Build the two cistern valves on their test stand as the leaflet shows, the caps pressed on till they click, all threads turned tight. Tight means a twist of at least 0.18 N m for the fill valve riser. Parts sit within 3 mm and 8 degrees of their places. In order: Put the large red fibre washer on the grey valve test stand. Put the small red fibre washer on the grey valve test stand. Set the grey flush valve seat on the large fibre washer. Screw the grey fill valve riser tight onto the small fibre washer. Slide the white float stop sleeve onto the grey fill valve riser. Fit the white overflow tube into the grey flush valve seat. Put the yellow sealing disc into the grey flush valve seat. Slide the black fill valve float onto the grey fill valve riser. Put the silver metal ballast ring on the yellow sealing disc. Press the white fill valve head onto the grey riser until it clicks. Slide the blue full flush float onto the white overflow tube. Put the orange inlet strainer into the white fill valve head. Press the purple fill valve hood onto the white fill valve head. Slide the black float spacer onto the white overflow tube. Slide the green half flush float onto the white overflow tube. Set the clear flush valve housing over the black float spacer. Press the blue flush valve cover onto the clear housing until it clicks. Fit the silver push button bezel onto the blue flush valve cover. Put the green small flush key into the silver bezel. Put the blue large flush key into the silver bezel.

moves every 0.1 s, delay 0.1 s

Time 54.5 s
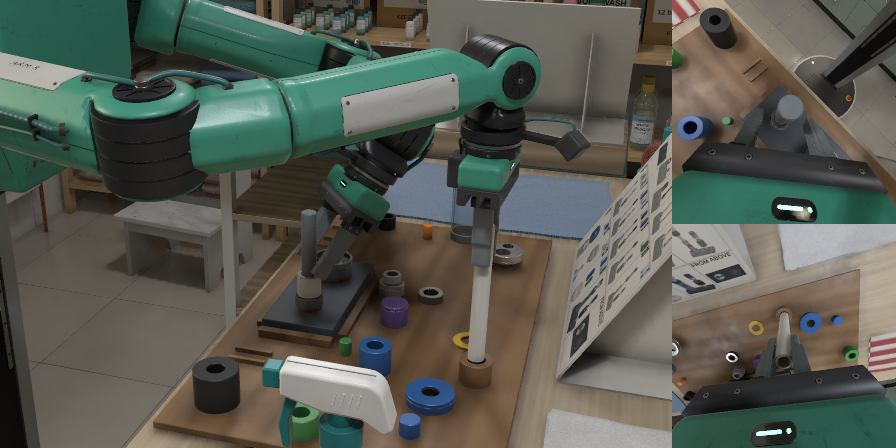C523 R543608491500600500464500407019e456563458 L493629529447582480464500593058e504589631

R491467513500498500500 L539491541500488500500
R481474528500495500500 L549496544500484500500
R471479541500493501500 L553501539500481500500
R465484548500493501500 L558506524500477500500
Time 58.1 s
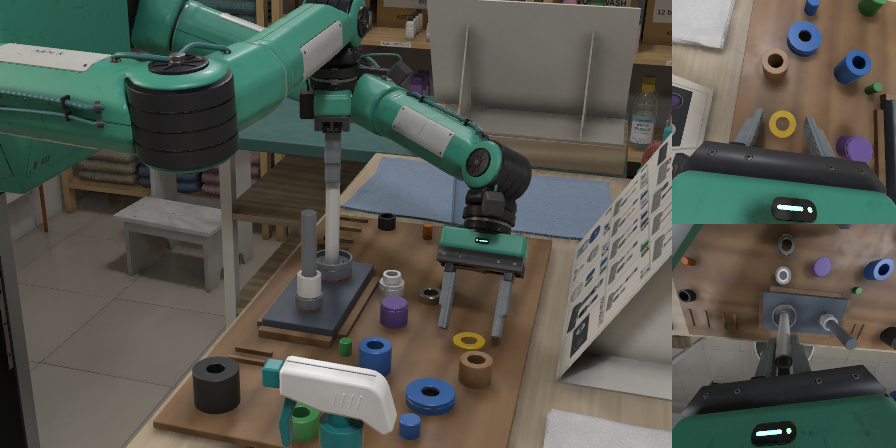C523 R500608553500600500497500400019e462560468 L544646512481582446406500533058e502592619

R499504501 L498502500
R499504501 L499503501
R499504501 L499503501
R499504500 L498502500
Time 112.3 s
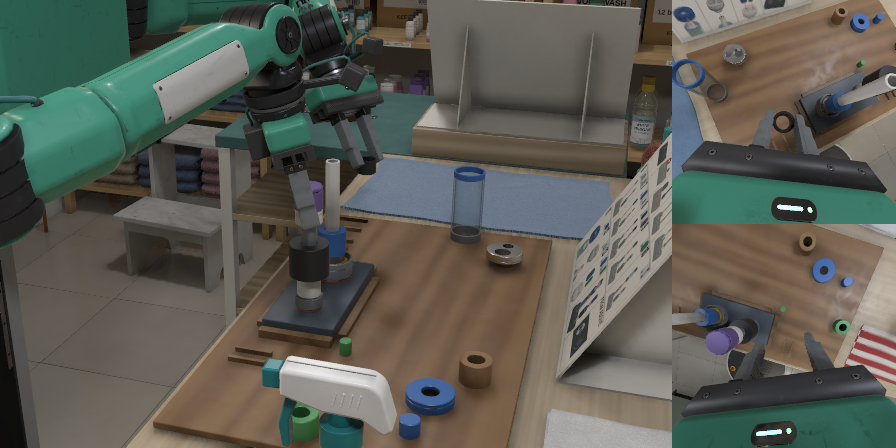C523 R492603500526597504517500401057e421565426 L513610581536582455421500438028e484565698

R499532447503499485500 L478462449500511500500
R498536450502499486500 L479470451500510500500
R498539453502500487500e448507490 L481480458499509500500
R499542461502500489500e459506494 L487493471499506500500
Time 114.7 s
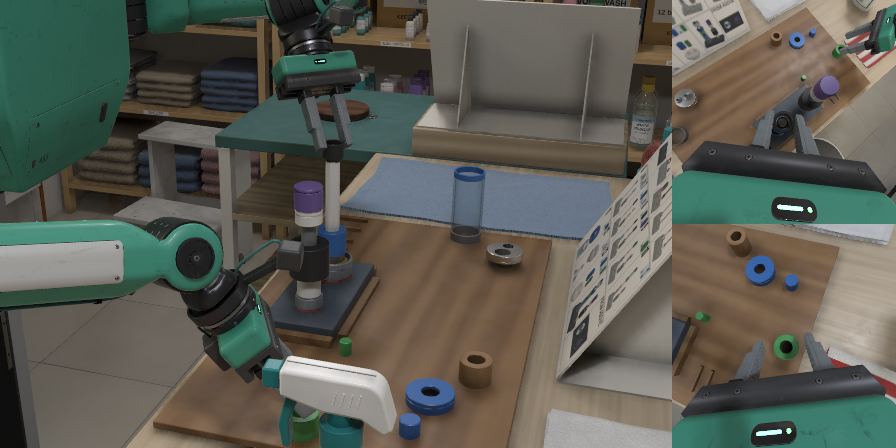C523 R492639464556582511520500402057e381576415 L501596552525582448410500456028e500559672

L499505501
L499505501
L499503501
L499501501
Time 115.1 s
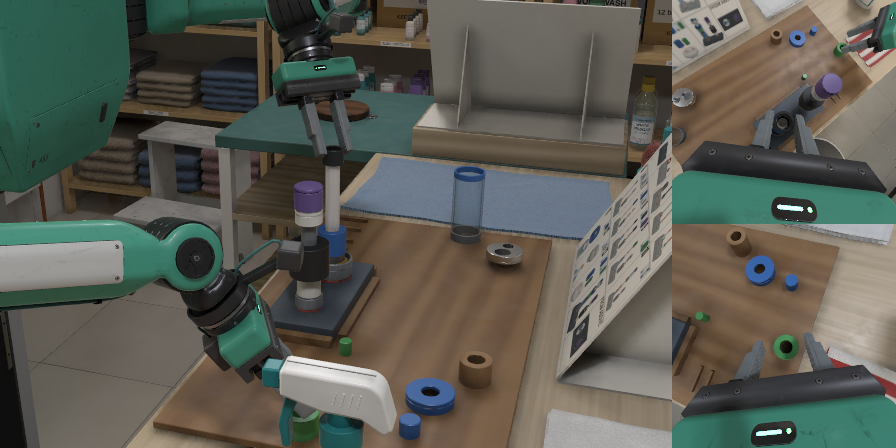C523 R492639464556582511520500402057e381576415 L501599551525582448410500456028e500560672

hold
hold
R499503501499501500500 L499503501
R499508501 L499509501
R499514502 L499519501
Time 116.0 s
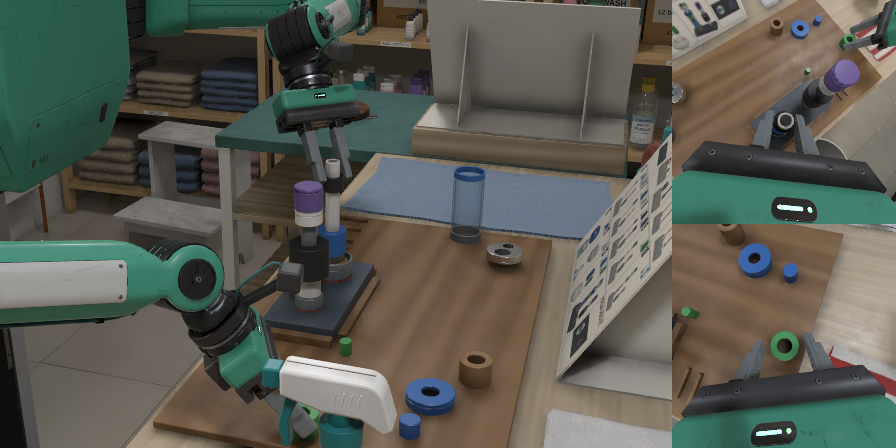C523 R492646464556582510519499402057e382579415 L501610551525582448410500456028e500567672

L499526502e499510500
L499518502e499508500
L499511501e499508499
L500504501e499506499
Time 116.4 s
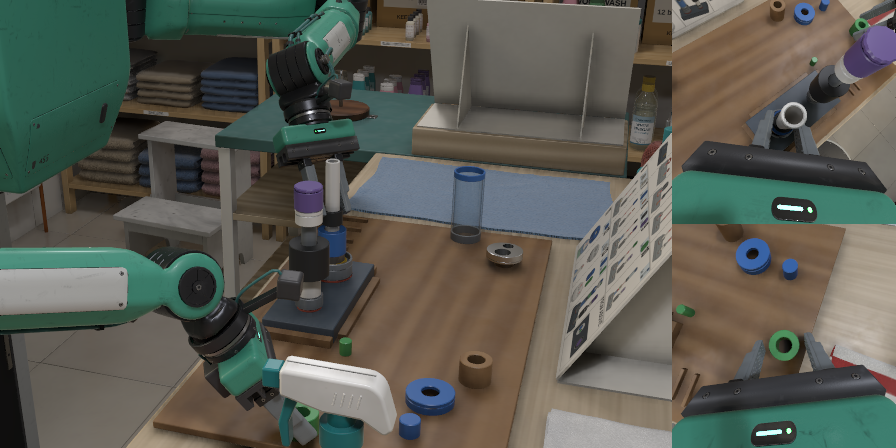C523 R492647464556582510519499402057e382580415 L500622552525582448410500456028e499572672

Le500501499
hold
L499499501
hold
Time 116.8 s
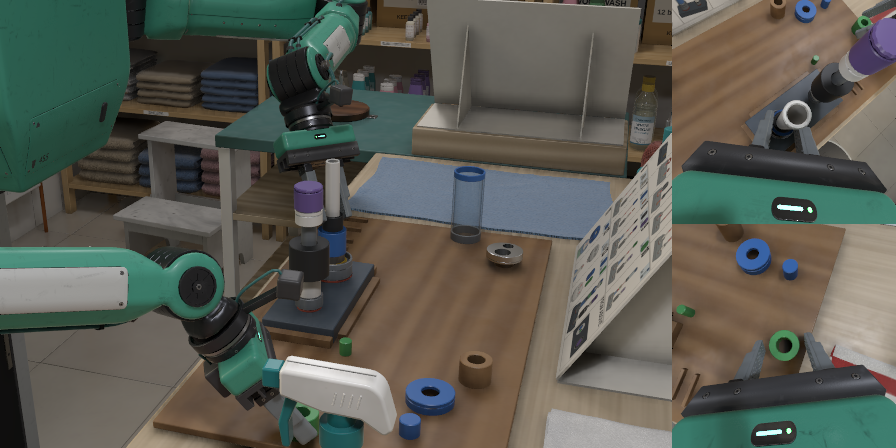C523 R492647464556582510519499402057e382579415 L501623551526582448410500456028e499573672

hold
R500499501500500500460 L499499501500500500537
R500499501500500500460
R499499501500500500460
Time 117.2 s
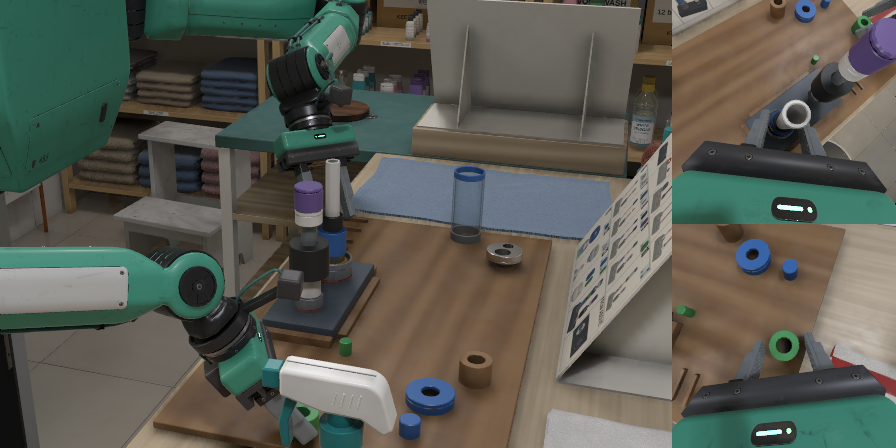C523 R492647464556582510519499402057e382579415 L501623552526582448410500456052e499573672

hold
hold
hold
R499499501500500500460
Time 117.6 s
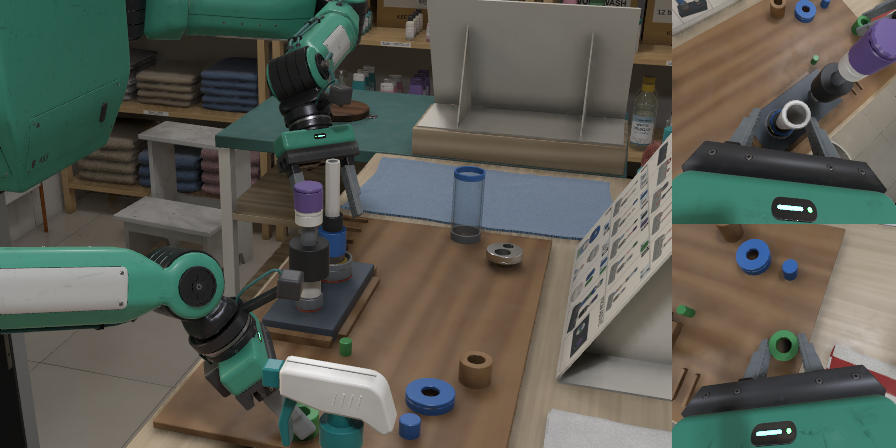C523 R492647464556582510519499402040e382579415 L501623551526582448410500456065e499573672

hold
R500493501 L499494501
R500483502 L499486501
R500467505 L499472501
R500450510e503486498 L500455501
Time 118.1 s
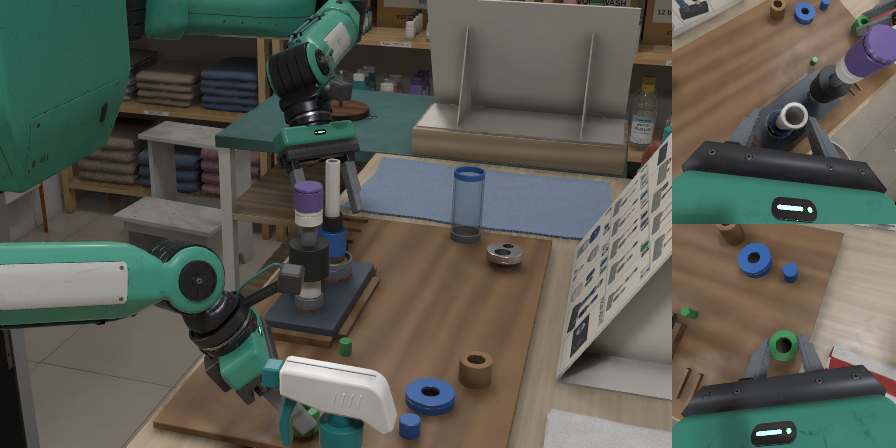C523 R493644464556582510519499402040e382578415 L501621551525582448410500456065e499571672

R501440519e509483498 L502443504501499500500
R502440530 L506440507502498501500
R503445540 L516449515505495502500
R505451548500501500500 L529464525508491504500
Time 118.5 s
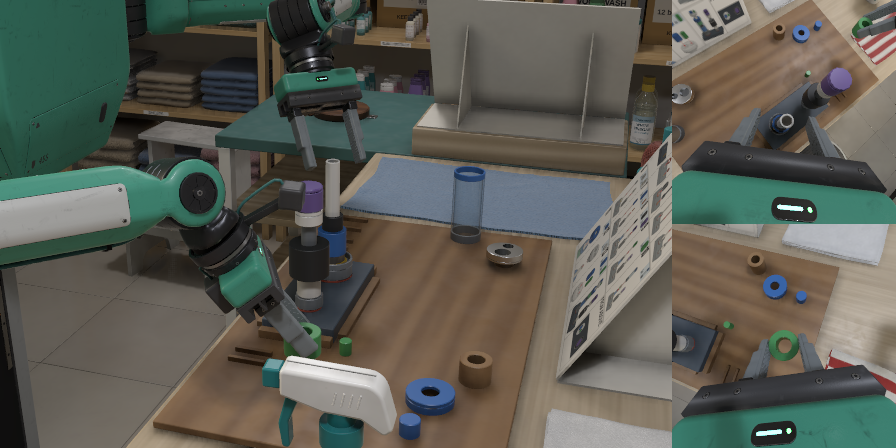C523 R493622471556582510519499402040e384572414 L502599553526583450411500454065e500559673

R506457554 L539483534510487507500
R506463559e555493514 L545499540511485508500
R506468561e560491520 L547510543512485509500
R506472563500501500500e564489526 L545516542512485509500
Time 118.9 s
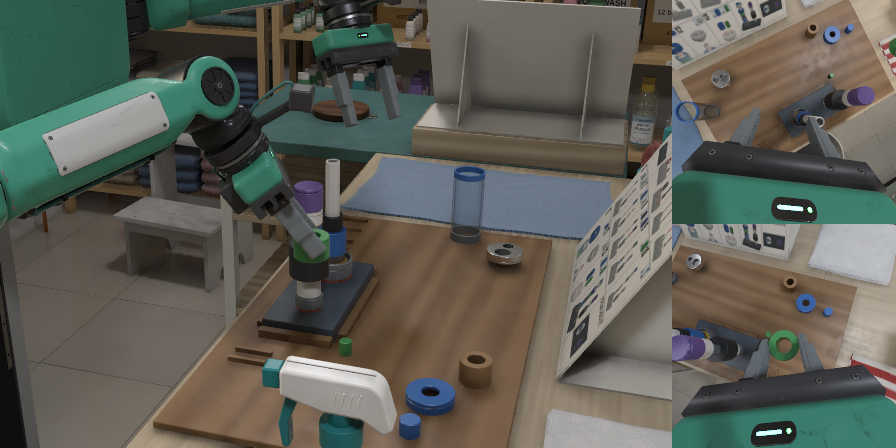C523 R495604493556582510518499402040e403570418 L517590565525591466420499440065e497552677

R505477565e566490533 L544520541511485509500
R505480566e565491539 L544522540511485510500
R506485567e562492544 L543524539510485510500
R506489567500501500500e559490550 L542525537509485511500
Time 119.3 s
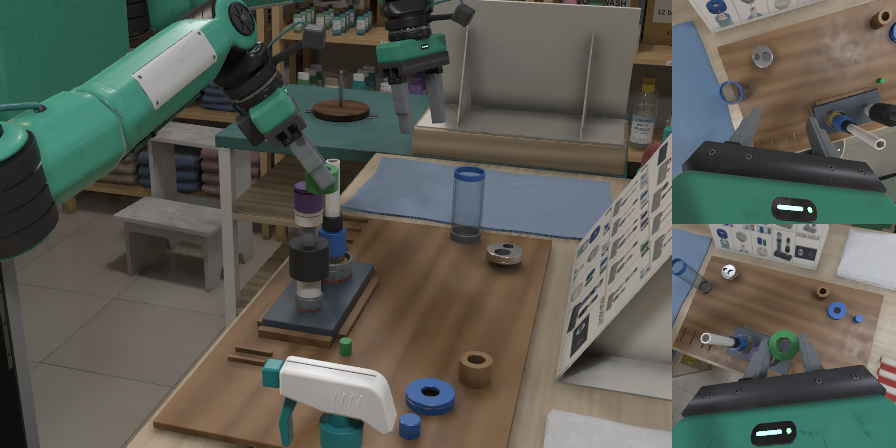C523 R498594520556582509516499401040e430566432 L536599583516598485435499424065e496553679

R505496564 L538527534508487510500
R504502559 L531528529507489508500
R502509543 L520528520505492505500
R501512522501500499500 L509521508502496502500
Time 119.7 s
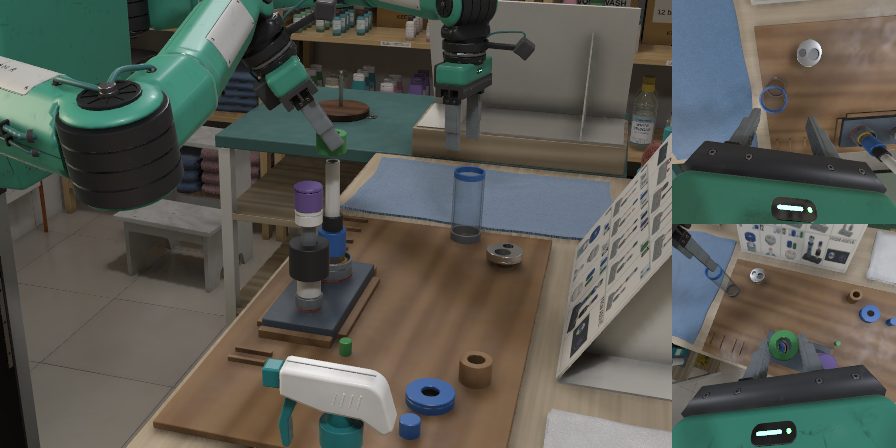C523 R501592547556582508515499401040e452563453 L552610598502600498450499413065e498556676

R499511506 L501513500
L498504498
R498500499
hold
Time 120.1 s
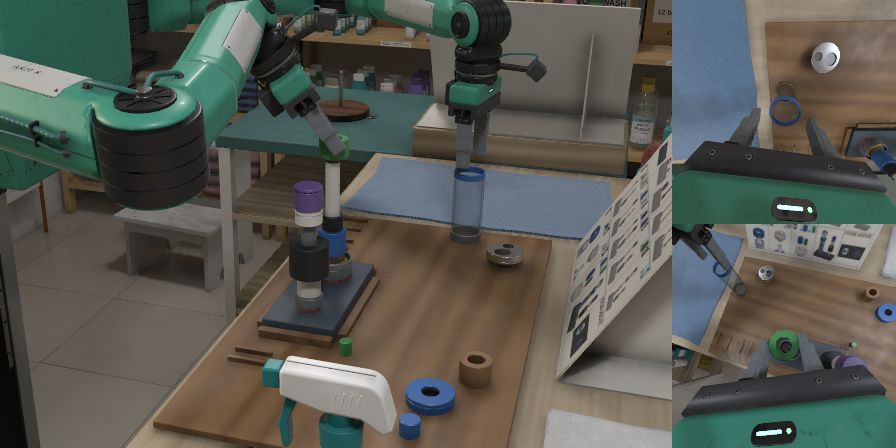C523 R501596553557582509515500401040e455565458 L554617600500600500453500412065e499559675

hold
hold
L499499498
R498499497 L498498497
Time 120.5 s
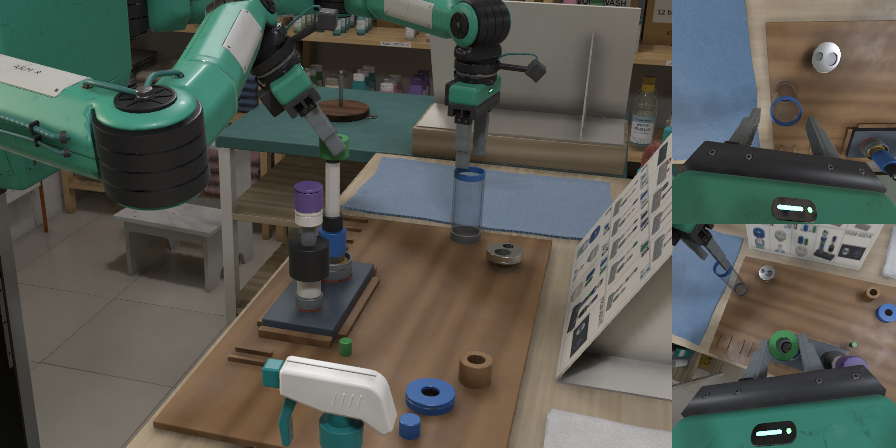C523 R501596553557582509515500401040e455565458 L555617600500600500453500411065e498559675

L498498497
R498499498
hold
hold
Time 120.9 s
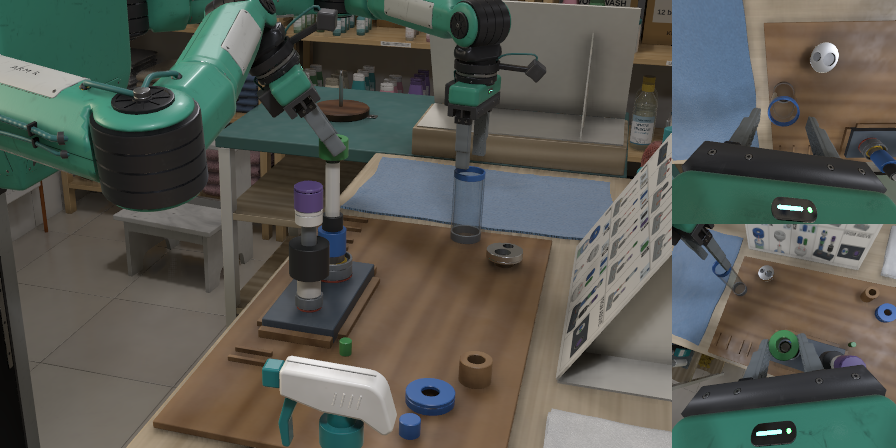C523 R501596552557582509515500401040e455565457 L554617599500600500453500412065e499559675

hold
R498500500
hold
R498501500
R498502499
R498503499
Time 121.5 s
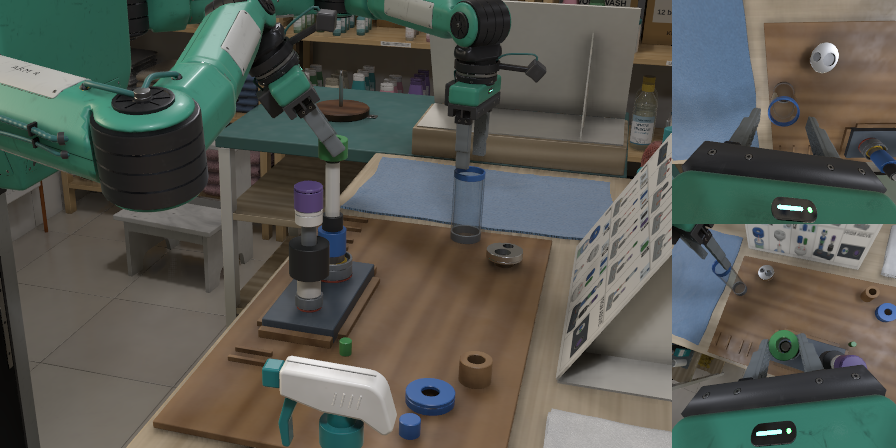C523 R501597553557582509515500401040e455566457 L554617600500600500453500412065e499559675

R499504499
R499504500
R499503500
R498502500
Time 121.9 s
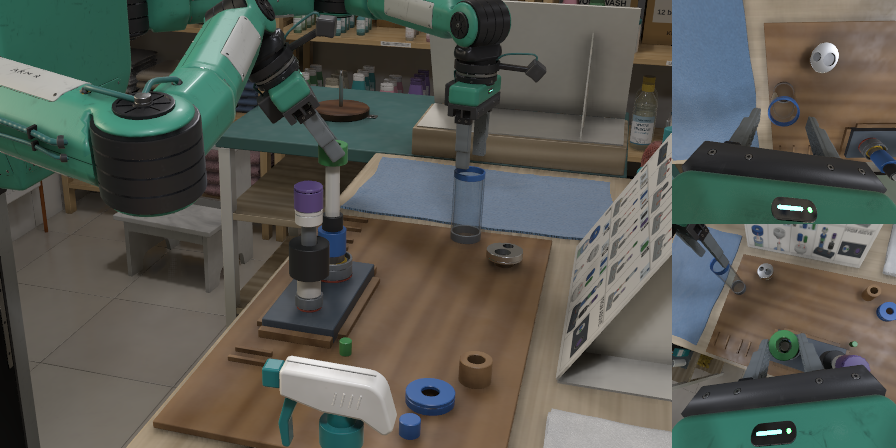C523 R501598553557582509515500401040e455567457 L554617600500600500453500412065e499559675

hold
L498499499
hold
hold
R499503499 L499503499
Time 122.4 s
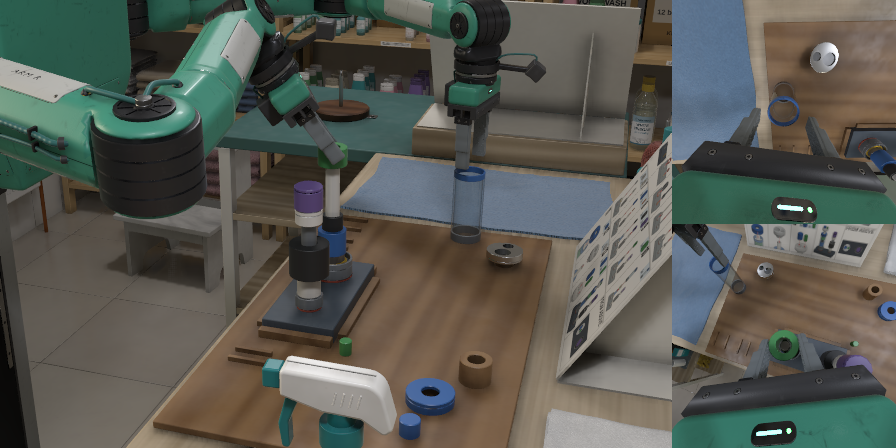C523 R501599553557582509515500401040e455567457 L554617599500600500453500412065e499559675

R499508499 L499508499
R499518499 L498515500
R499527499e497514498 L498521500
R498532499e497516500 L499520500
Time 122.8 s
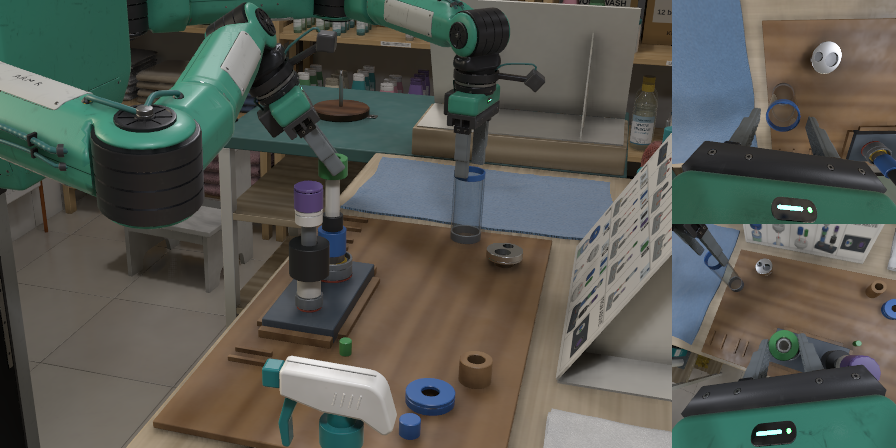C523 R501606553557582509515500401040e454571457 L554623599500600500453500412065e499562675

R498531499 L499514499e501504497
R498523499 L499506499
R498515499
R499507500
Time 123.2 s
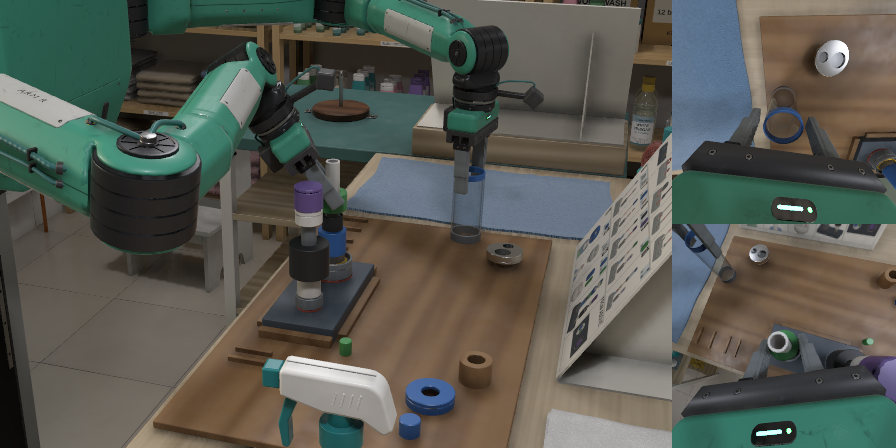C523 R501616552557582509515500401040e453576457 L554627599500600500453500412065e499563675

R499502500
hold
hold
R499499499500500500534 L498499500500500500460
L498499500500500500460
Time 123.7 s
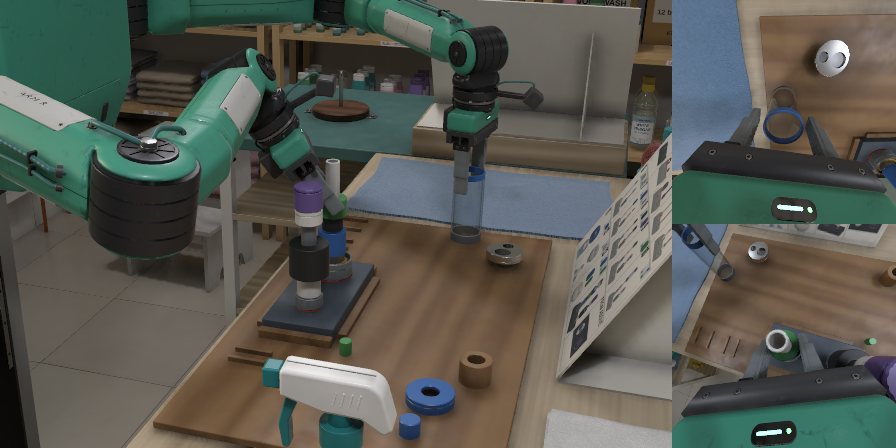C523 R501618553557582509515500401040e453578457 L554627599500600500453500412065e499563674

L499499499500500500460
L499499499500500500490
R498498499 L499498499500500500490
R498491499 L498492499500500500490
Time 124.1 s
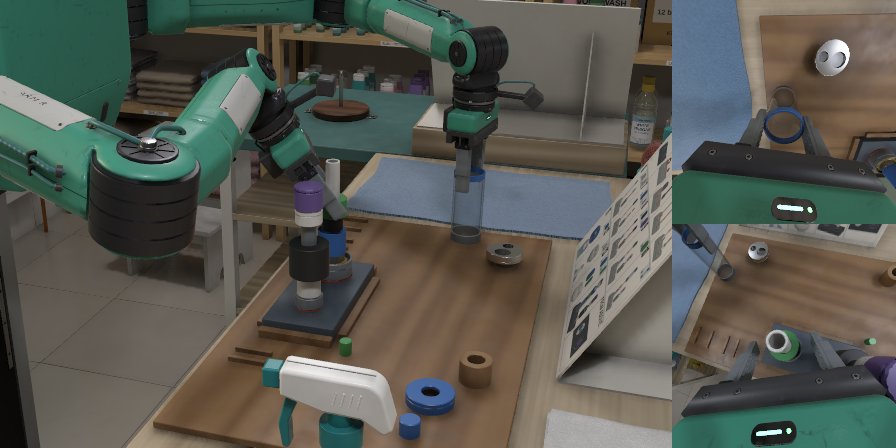C523 R501618553557582509515500401074e453578457 L554627599500600500453500412049e499563674

R498481500 L497483498
R499465499 L490469492
R500449497500500501500 L480457484
R503451485499500503500 L470451476
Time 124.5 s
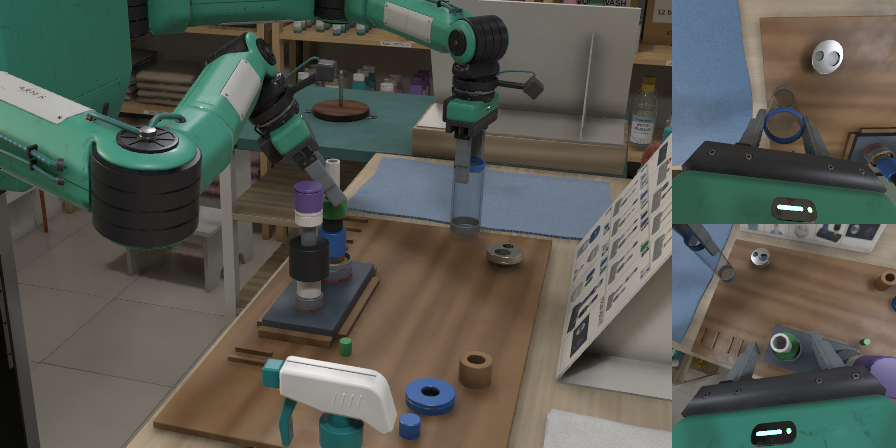C523 R501610552557582509515500401074e454574457 L553621598500600500453500412049e499561675

R508466471499500506500 L464453471e504477488
R515490456499499510500e481491475 L462456467
R520509446498499512500e477499472 L461458466
R521522441498499513500 L459460466
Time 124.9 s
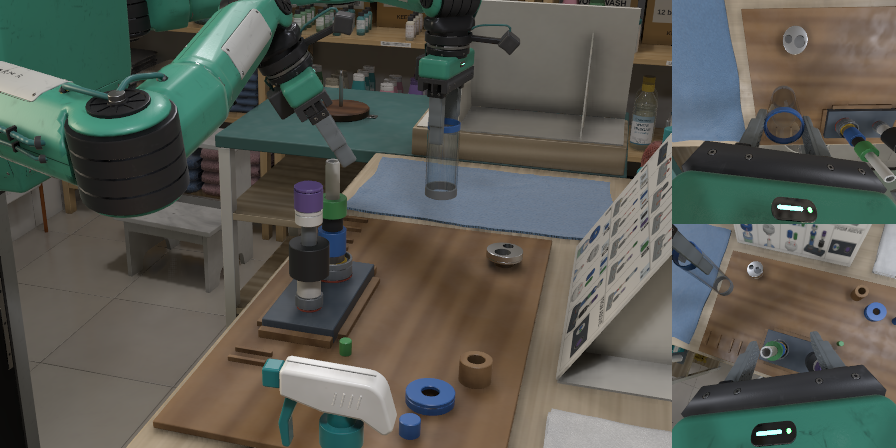C523 R505596542549587508516500401074e450565450 L540602587500600500453500412049e500552671

R520527442498499513500 L458461466
R519530444498500513500 L457462465
R519532445498500513500 L457464465
R519534445497500513500 L456467465e504476467
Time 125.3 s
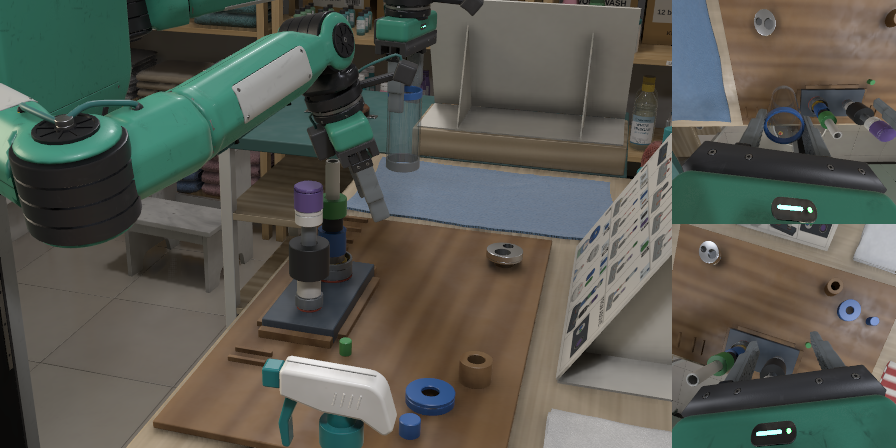C523 R514607518531595506517500401074e441568441 L523586572500600500453500412049e502544663

R519534445497499513500 L456470464500501500500
R518534447497499512500 L459478467
R517537448497500511500 L464489472500500500500
R516539455498500510500 L476501482
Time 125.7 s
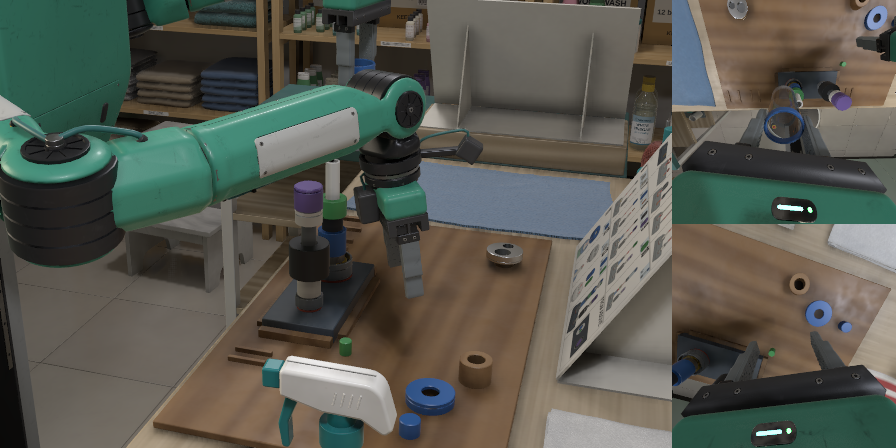C523 R522622494512599503518500402074e439572440 L505574557500600500452500412049e503535649

R513542464498500508500 L488510492
R508537478498500505500 L497510499
R503526492 L499504502
R500513500
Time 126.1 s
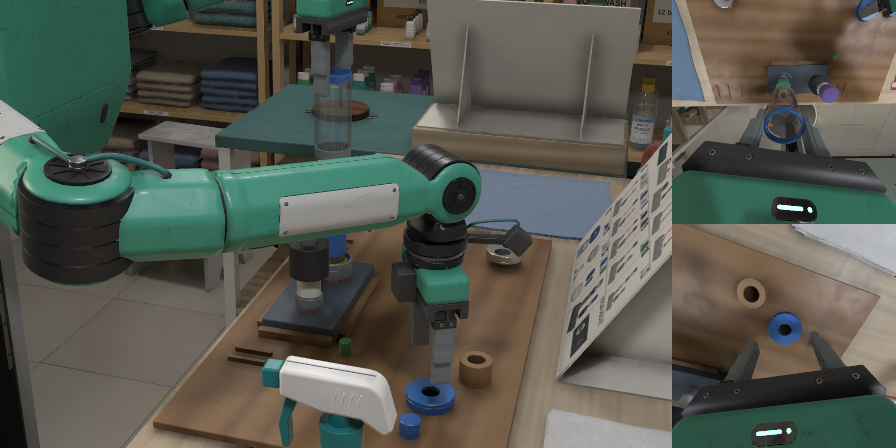C523 R528639478500600500519501402074e442577443 L499576552500600500453500412049e504536644

R499505502
hold
hold
R499499501
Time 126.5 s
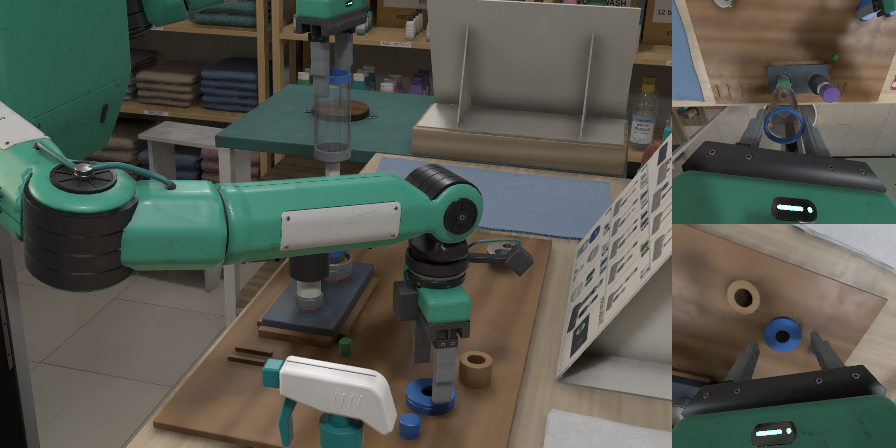C523 R528643478500600500518500402074e442579444 L499576552500600500453500412049e504536644

hold
hold
L499499502
hold
L499500502
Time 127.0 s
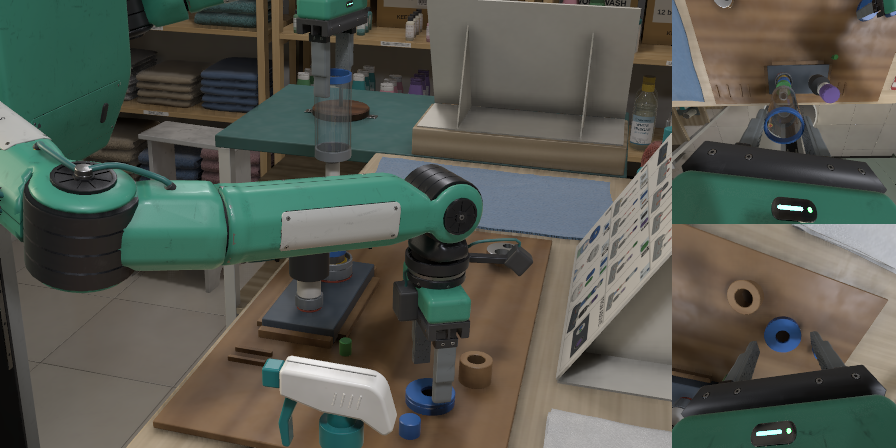C523 R528643478500600500518500402074e442579443 L499576552500600500453500412049e504536644

hold
L499499501
L499500501
L499506501
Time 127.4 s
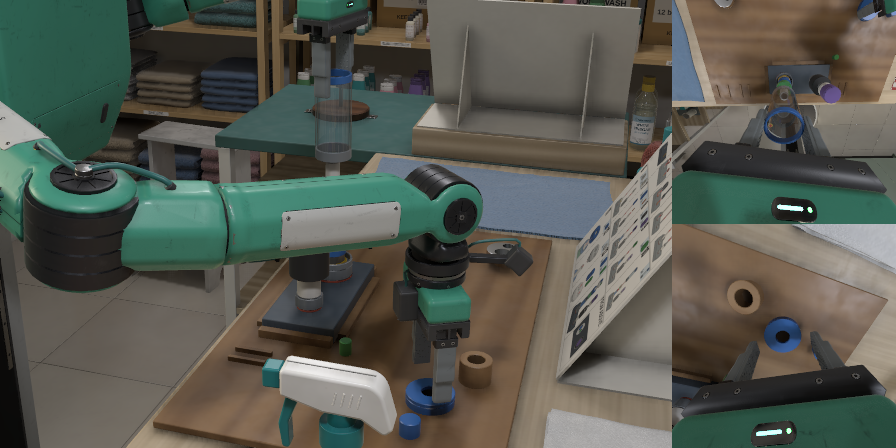C523 R528643478500600500518500402074e442579443 L499577553500600500453500412049e504536645

L499514501
L499524500e503512500
L498529500e503513500
L498526500e503513500
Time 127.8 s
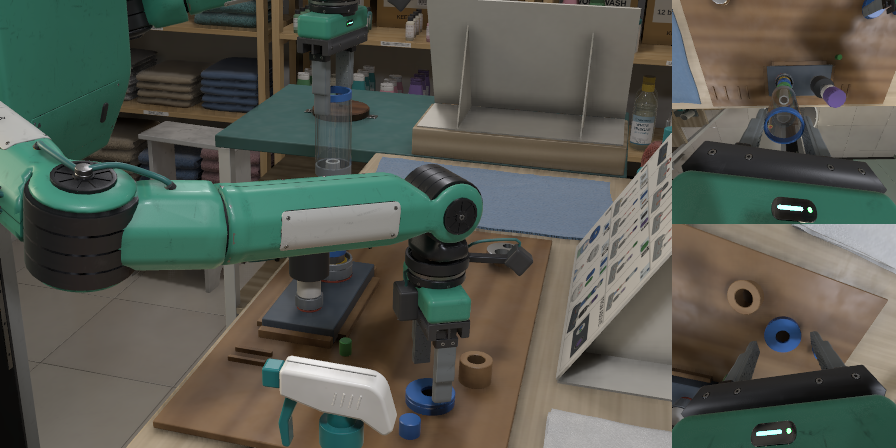C523 R528643478500600500518500402074e442579443 L499584552500600500453500412049e505539645

L499520501e502511500
L499515501
L499517501
L499525501
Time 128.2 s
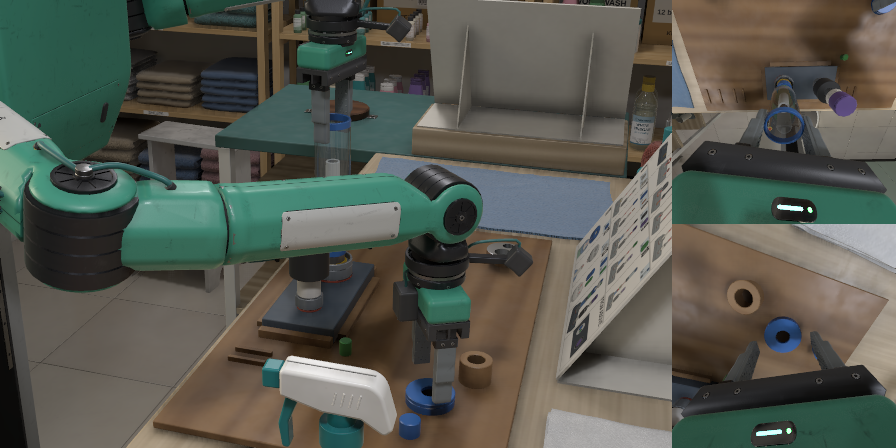C523 R528643478500600500518500402074e442579444 L499593552500600500453500412049e506543645

L499534501
L499537500
L499534500e502518499
L499525500e501511497
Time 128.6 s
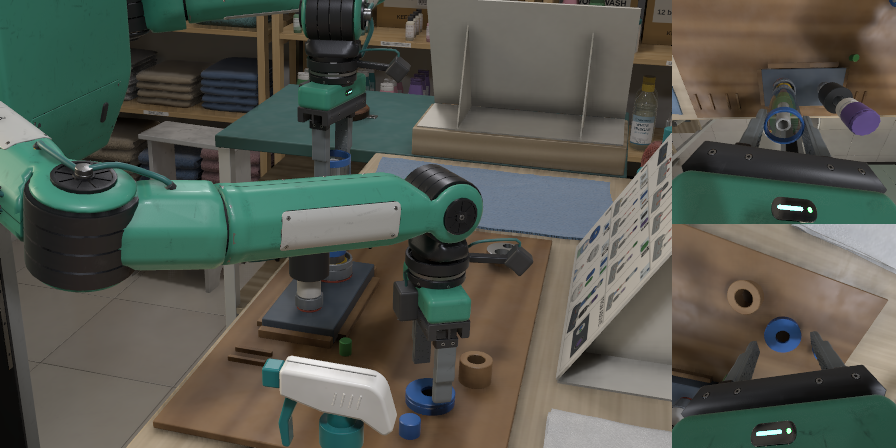C523 R528643478500600500518500402074e442579444 L499607552500600500453500412049e507551645

L499515501
hold
L499501501
hold
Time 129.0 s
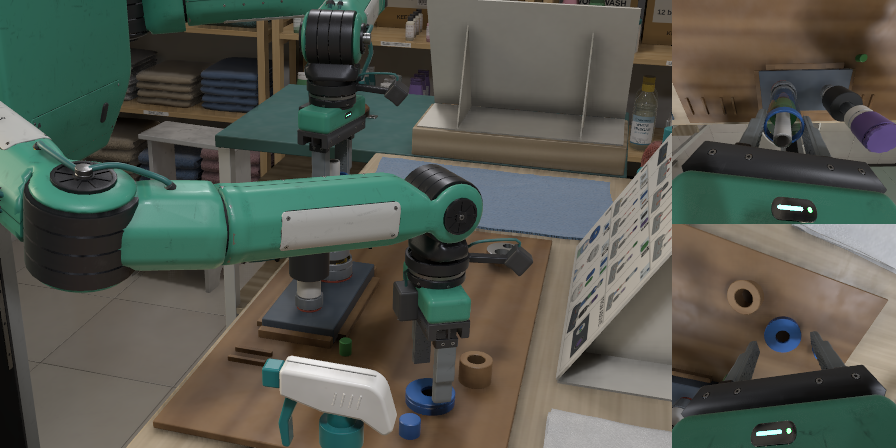C523 R528643478500600500518500402074e442579443 L499613552500600500453500412049e507554645

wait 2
R499501501
R499503501 L499500501
R499504501500499501500
R499504501 L499501501
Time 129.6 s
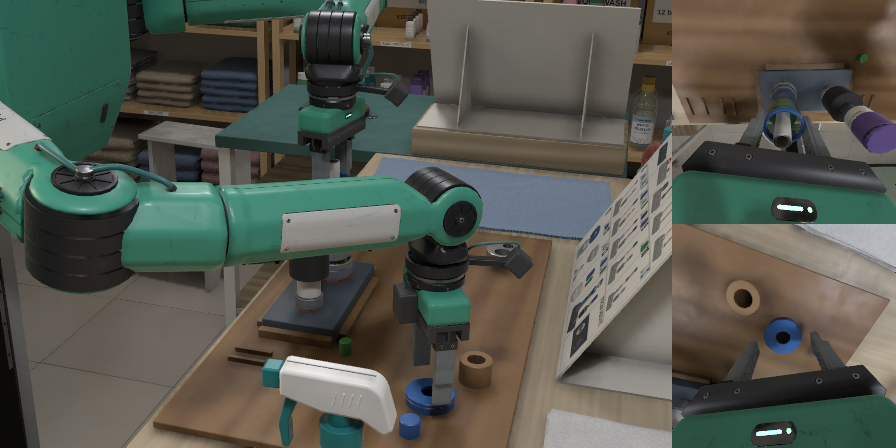C523 R528645478499600500519500402074e442580444 L499614552500600500453500412049e507554645

R499503501 L499501501
R499503501 L499502501
R499503501 L499502500
R499504501 L499503500
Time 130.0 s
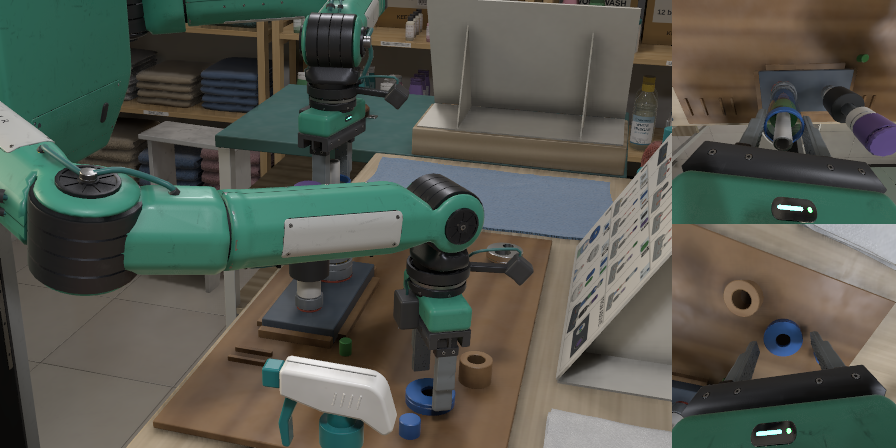C523 R528646478499600500519500402074e442580444 L499615552500600500453500412049e507555645

R499503500 L499502501
R499503500 L499502501
R499503500 L499502501
R499504501 L499502500
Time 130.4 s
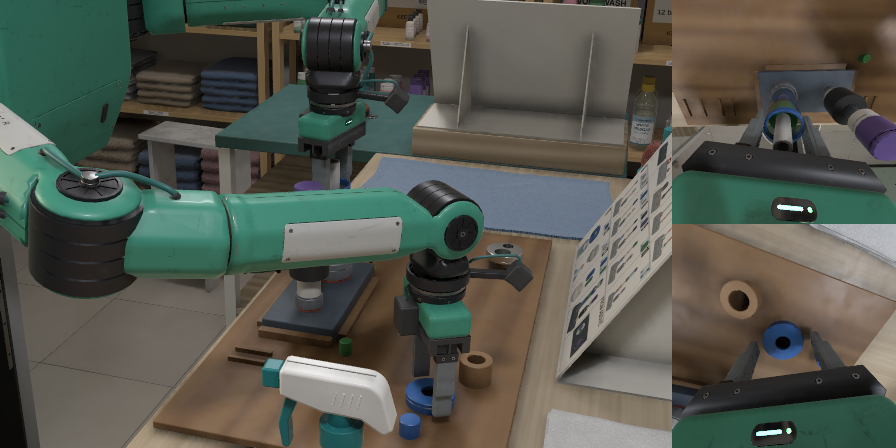C523 R528648478499600500519500402074e442581445 L500616552500600500453500412049e507555645

R499504501 L499502500
R499503501 L499502501
R499501500
hold
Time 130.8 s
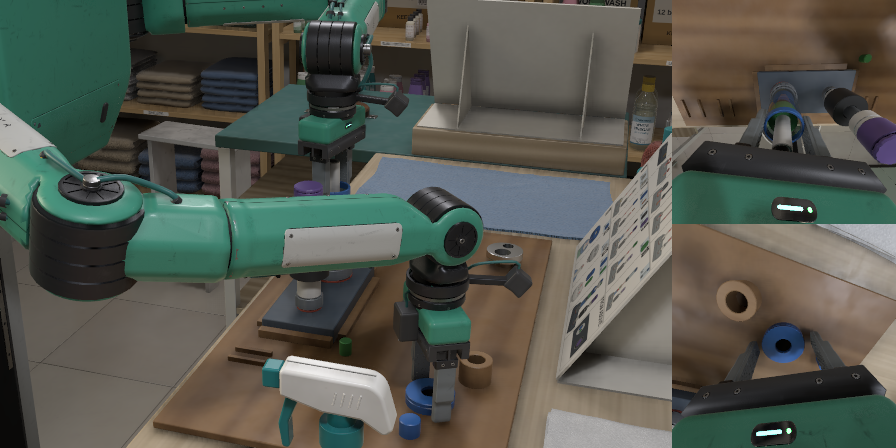C523 R528650478499600500519500402074e442582445 L499617552500600500453500412049e507556645

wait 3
R499499501
R499499502
hold
hold
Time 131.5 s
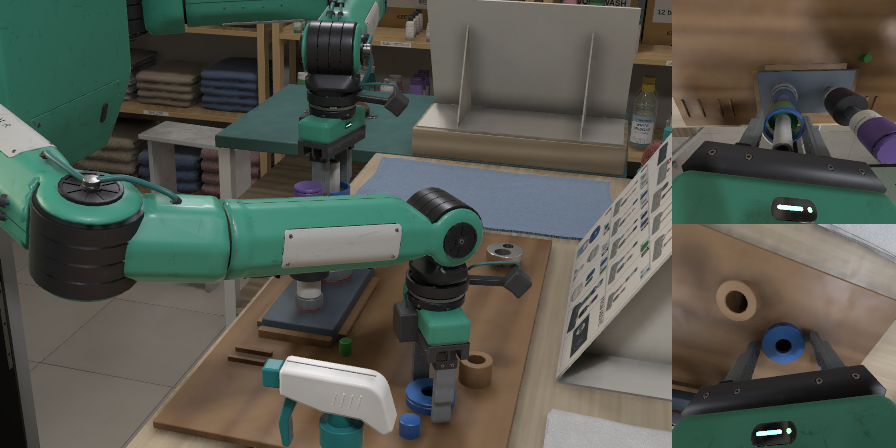C523 R528650479499600500519500402074e442582445 L499617552500600500453500412049e507556645

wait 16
L499499501
hold
hold
hold
hold
R499499501500500500460 L499500500500500500523
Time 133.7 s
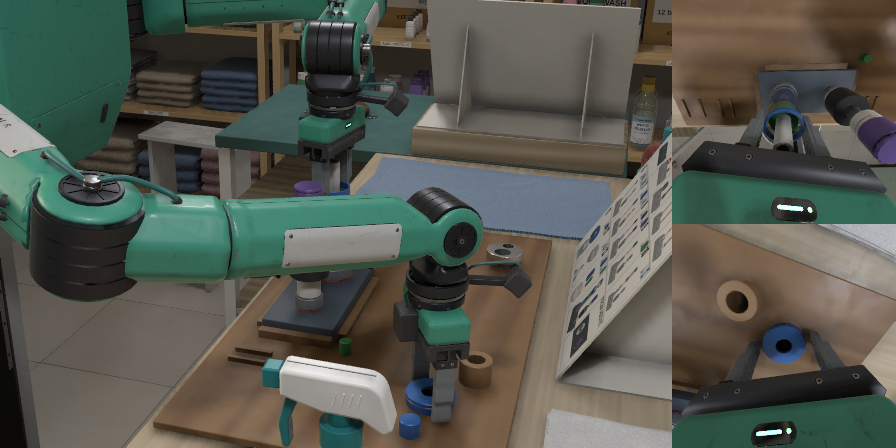C523 R528650479499600500519500402074e442582445 L499617552500600500453500412049e507556645

R499499501500500500460
R499499501500500500460
R499499501500500500490
R499495501500500500490 L499495501
